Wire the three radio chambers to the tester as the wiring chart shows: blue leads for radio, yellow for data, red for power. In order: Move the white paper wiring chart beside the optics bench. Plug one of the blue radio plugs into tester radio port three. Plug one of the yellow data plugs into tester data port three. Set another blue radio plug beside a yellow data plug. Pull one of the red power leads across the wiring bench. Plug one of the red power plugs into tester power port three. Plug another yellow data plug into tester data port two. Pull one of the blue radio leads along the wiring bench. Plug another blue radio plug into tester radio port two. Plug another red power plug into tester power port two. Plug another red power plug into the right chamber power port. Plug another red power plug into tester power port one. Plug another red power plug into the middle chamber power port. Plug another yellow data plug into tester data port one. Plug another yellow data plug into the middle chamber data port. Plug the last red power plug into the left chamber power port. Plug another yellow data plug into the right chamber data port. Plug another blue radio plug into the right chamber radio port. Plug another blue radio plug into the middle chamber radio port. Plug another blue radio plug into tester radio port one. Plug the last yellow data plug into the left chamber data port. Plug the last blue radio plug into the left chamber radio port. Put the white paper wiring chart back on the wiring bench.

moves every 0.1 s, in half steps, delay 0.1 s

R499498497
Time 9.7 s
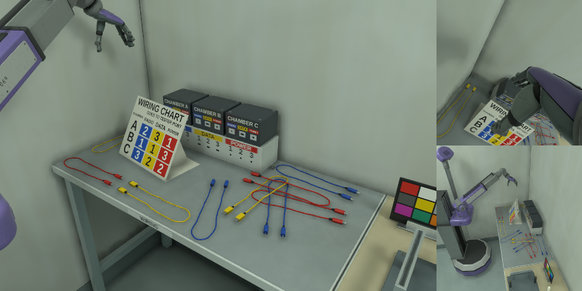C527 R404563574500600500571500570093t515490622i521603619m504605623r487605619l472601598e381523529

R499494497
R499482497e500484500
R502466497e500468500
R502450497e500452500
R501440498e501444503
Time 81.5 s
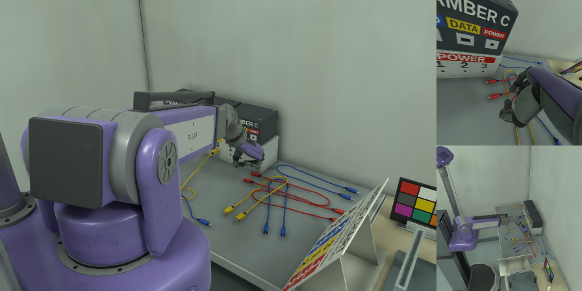C527 R518648499486598514597511523003t517531603i518563604m506536586r492531577l482532570e493588459

B503472499
Rm500500501l501500501 B504469499
B503478499
hold
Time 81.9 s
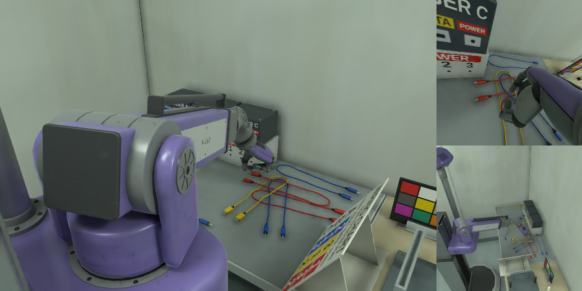C527 R527647492485598514597511523005t517531604i518565605m506536587r492531578l482532570e502588452

R494500501
hold
hold
hold
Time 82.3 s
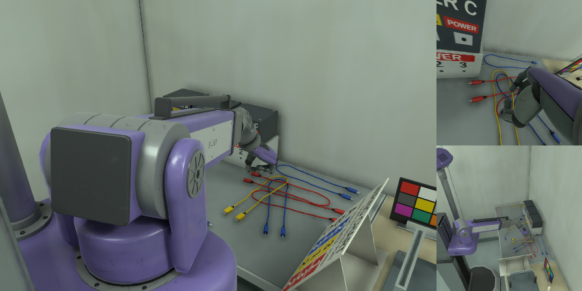C527 R528648492486598514597511523005t517531604i518565605m506536587r492531578l482532571e502588452

R507496511501490503500
R514496530499480506500
R525508551497468508500
R527520562496460510500
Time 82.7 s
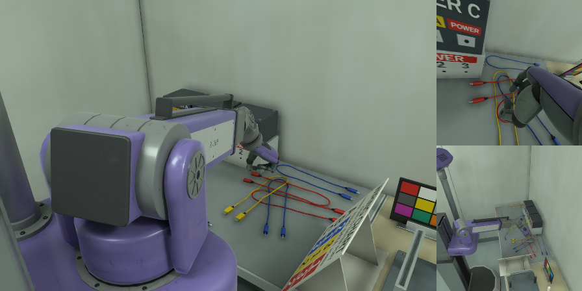C527 R529648495482598512594514531005t517530604i518565605m506536587r492531578l482532571e507588455

R527530559496458510500
R520532550496462510500
R512528533497472508500
R506520520499480506500
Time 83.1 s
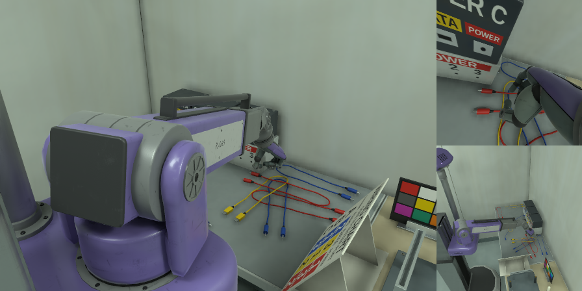C527 R534654507473596502581521555005t517530604i518565605m506536587r492531578l482532571e517593465

R502510508501488503500
R501506503499494502500
R501502498500498500500
R501500498
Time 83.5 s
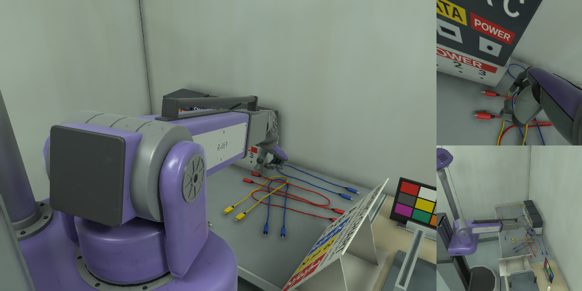C527 R534656508472596500577523559005t517530604i518565605m506536587r492531578l482532571e519595466

hold
hold
R498498499504510498500t500497500i499503500
R496500500505522496500t500493501i499507500
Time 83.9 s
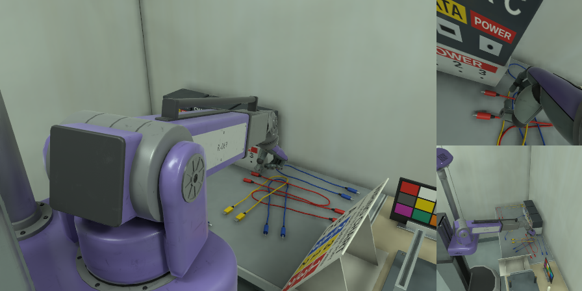C527 R534656508472596501579522558006t517530604i518566605m506536587r492531578l482532571e519595466

R493504500506536490500t500492502i499508500
R489506503507548485500t499495500
R488508504508554484500
R486510508506554483500
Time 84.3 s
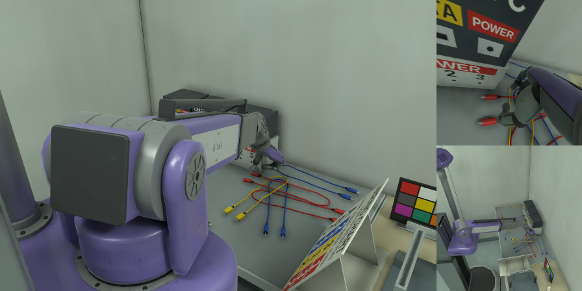C527 R532658509482598512593513534017t517523605i517573605m506536587r492531578l482532571e509597467

R490514508505546484500
R492520509501534487500
R495528508500520493500
R496534510
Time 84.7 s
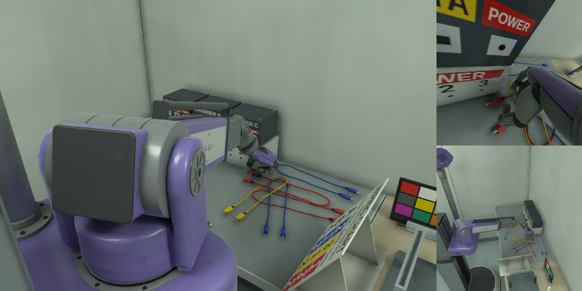C527 R531662511494598517599504510017t517522605i517574605m506536587r492531578l482532571e501603473

R499532506
R499528502t501502499i500498500
R501518498t501505499i500495500
R501510498
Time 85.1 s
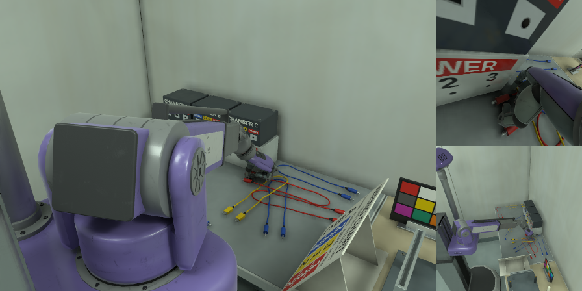C527 R531667512495598517599504510015t517524604i517572604m506536587r492531578l482532571e501607475

Rt500504500
R497508498i500497501
Ri500497501
Rt500502500
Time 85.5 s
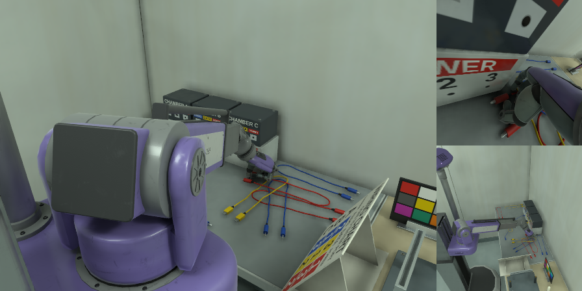C527 R532667512495598517599503510010t517528604i517571604m506536587r492531578l482532571e501608475

Rt500502500
Rt500502500
Rt500502500
Ri499501501
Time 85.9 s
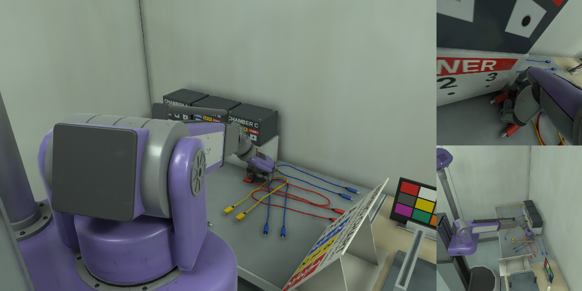C527 R532667512495598517599503510008t517531604i517571604m506536587r492531578l482532571e501608475

Rt500502500
hold
Ri499502502
hold
Rt500501500
hold
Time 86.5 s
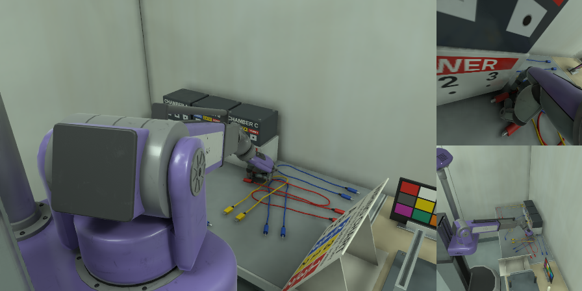C527 R531667512495598517599503510007t517532604i517572604m506536587r492531578l482532571e501608475

hold
hold
R499500497
R499494497t501497499i500500501
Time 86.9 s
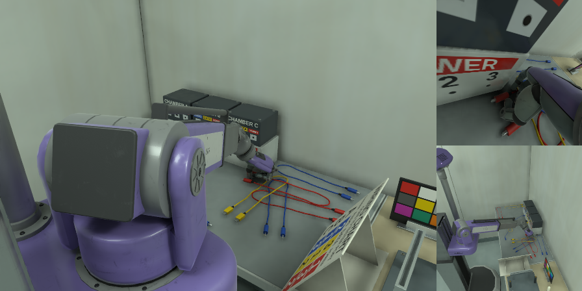C527 R531667512495598517599503510006t517533604i517572604m506536587r492531578l482532571e501608475

R500486496t501500498i501497500m500499497r500500497l501500498
R503478492t501504497i501493498m500498496r500499496l501499496
R502468489t500506498i501492498m500498496r500499496l502499496
R502466489t500505499m500498496r500499496l502499496
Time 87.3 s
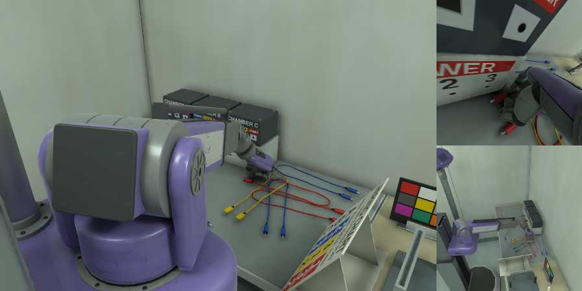C527 R531664512494598517599504510002t518534602i518568603m506535584r492531576l482532568e501604474

R500468493t499496502i499501502m500502504r500501503l500501504
R499474497t500497503i500500502
R500484500t500499502i500497501
R501492498t500503501
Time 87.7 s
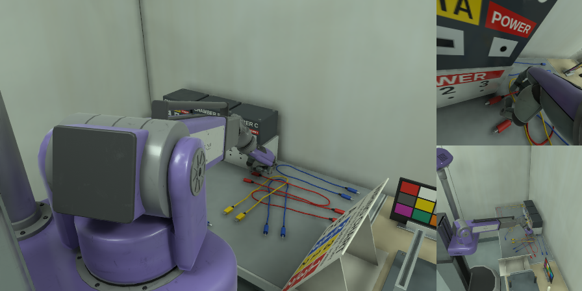C527 R531659511494598517599504510002t518534604i518566605m506536586r492531578l482532570e501600473

Rt500504500i501496500
Ri501496500
Ri501495499
Ri500495499
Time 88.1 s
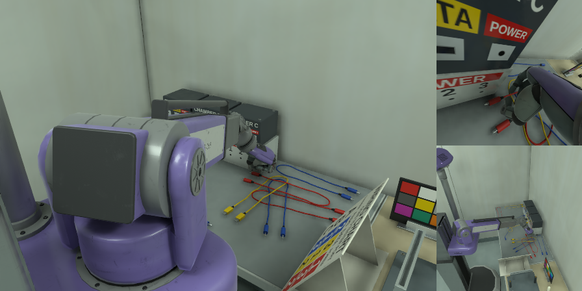C527 R531659511494598517599504510000t518538604i519560604m506536587r492532579l482532570e501600473

Rt499501500i500495499
Rt500502500i501495499
R495494497t500503500
R484480492500498500500
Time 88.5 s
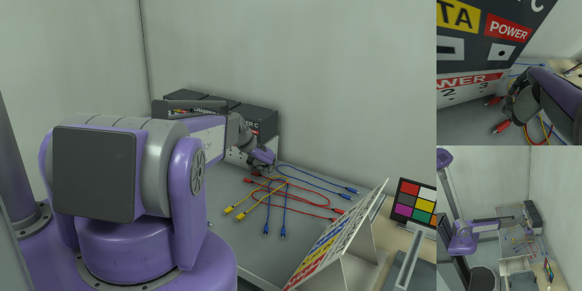C527 R531658511494598517599504510000t518540604i520553603m506536587r492532579l482532570e501600473

R467466484501496498500t500503500
R439460474501496498500
R412464467502496501500t500503499
R397474462502494501500t500499499i500498499
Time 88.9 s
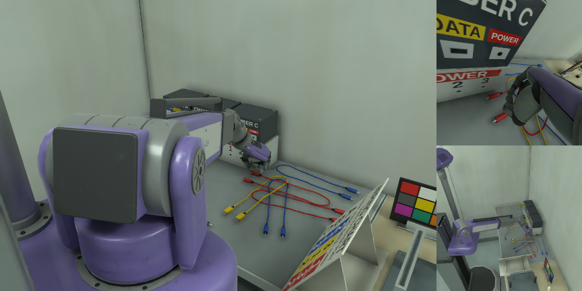C527 R523653508495598517599503512000t517541605i520554603m506536587r492532579l482532570e491594468

R393482460500494500500t501502497i501496497m500499498r500499498l500500499
R393490460499494502500t501505495i501493495m500498496r500499496l501499497
R391494460499496502500t501507495i501493495m500498496r500499496l502499496
R392498461499496502500m500498496r500499496l502499496
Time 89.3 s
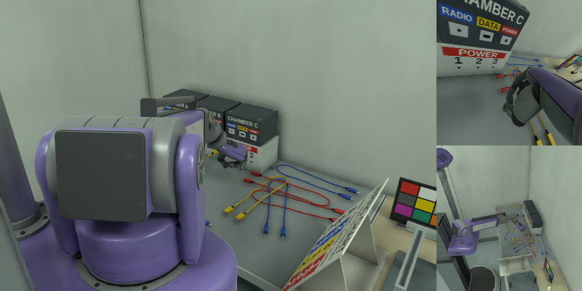C527 R502650500494598517599503515000t518542603i521551602m506535584r492531576l482531568e474592459

R392500461499496502500m500498496r500499496l502499496
R395502461499494502500t501507496m500498496r500499496l501499496
R395506461m500499496r500499496l501499496
R392508461499494502500m500499496r500499496
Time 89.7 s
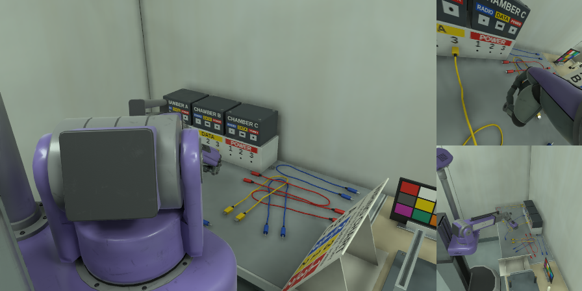C527 R482650493494598517598503518000t517542603i520551601m506533579r492530572l484530563e458592452

R391512460m500499496r500499496l500500498
R392514461499494502500m500499496r500499496l500500498
R394522462499494502500m500500496r500499496l500501499
R398532463499494502500r500500496l500501499
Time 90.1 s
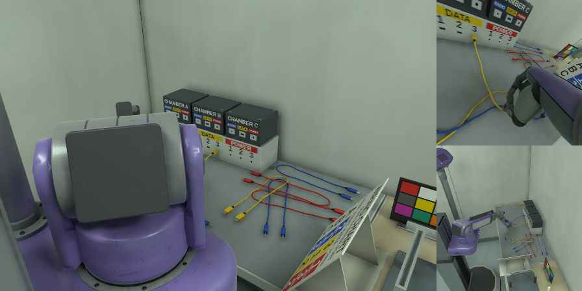C527 R458653485493598517598503522000t517542603i520551601m507532574r492528568l484530559e441594445

R410540467499494502500m500500497l500501499
R435540476499494502500m500500497r500500497l500501499
R462538486m500501498
R485536493r499501497
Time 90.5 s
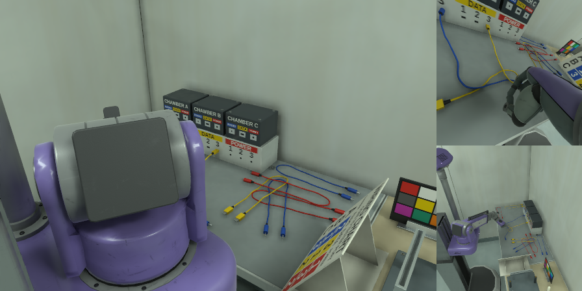C527 R445660481493598516597503525000t517542603i520551601m507532570r492528565l483531557e431600441

R495532497
R501524498
R500514500r500500499
R502508501t501501498i500500499m500500505r500500503l501499504
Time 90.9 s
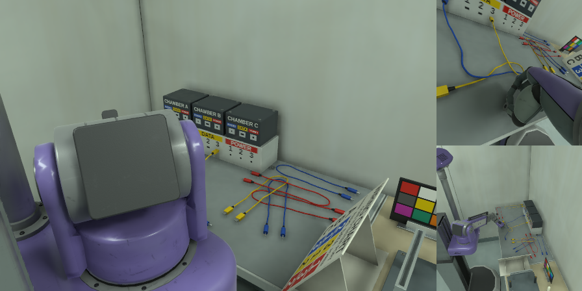C527 R444665480492598516597504525000t517542603i520551601m507533570r492529564l483531557e430605441

R503506499t501494501i499508502m500501511r500501506l501499507
R503502499t500492500i498512504m500504511r499502511l499501509
R501498498t500492501i498511503m500504511l499501507
R501494498t500494501r499502506l500501504
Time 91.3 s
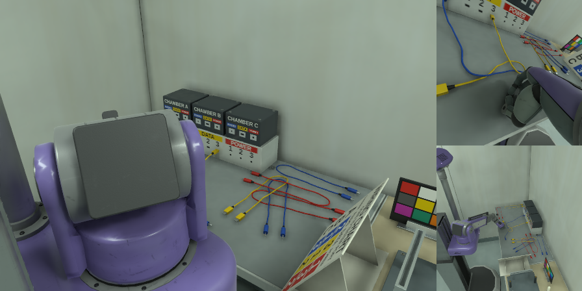C527 R444667481492598516597504525000t518534603i519562605m507536583r491530575l482531565e430605441

R502490497t500497501r500501503l500501505
R503478492
R504464486r500500501
R507452478
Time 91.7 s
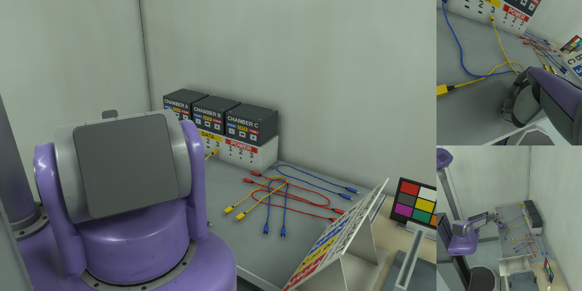C527 R444664480492598516597504525004t518532604i518564605m507537586r491531578l482532570e430602440

R508454476
R506468483
R503482492
hold
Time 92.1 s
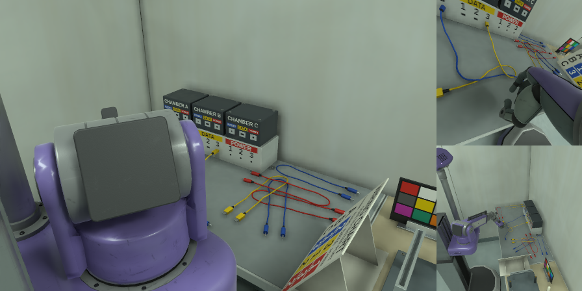C527 R445657476492598516597504525004t518532604i518565605m507537586r491531578l482532570e432596436

hold
hold
R515480502502494501500t500502500i500498500
R534462509502488501500t500502499i500497499m500499500r500500499
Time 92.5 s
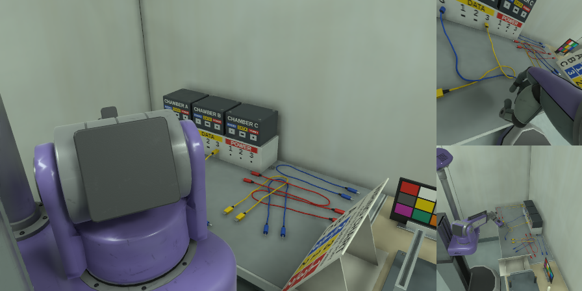C527 R445655476492598516596504526004t518532604i518564605m507537586r491531578l482532570e432595436

R566450520503484502500t500501500i500499500m500500501
R593454532503480502500t500502499i500498499m499500500
R613464537503480502500t500500501i500500501
R619474539503482502500i500500501
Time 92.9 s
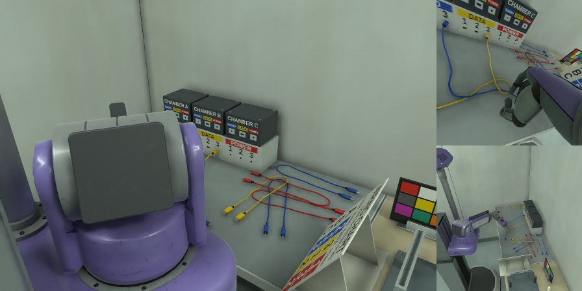C527 R464646483488598516592505539001t518534604i518562605m506536586r491531578l482532570e448588437

R621484540503482502500i500501500
R623490541503482502500m500500501
R623496541503484502500
R622498543503486502500
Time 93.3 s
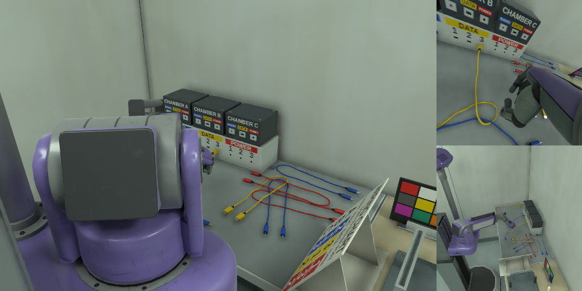C527 R484645489484597515587507549001t518533604i518563604m506536587r491531578l482532570e469586441

R622502543503486502500
R622506543503484499500
R620508542503484499500
R620512542502484501500
